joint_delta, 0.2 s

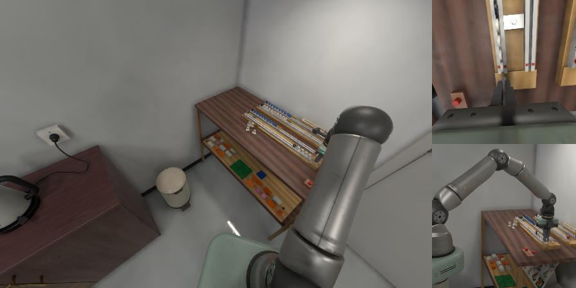R joints 13 50 -13 82 13 50 96, 607 -222 875, 0 0 -100, 81 -59 0, 4. Torso joints 536. Base. Camera 8 171 1544, 63 18 -75, 27 -96 0

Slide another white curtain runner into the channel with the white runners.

R500501500500500498500496 B500500500
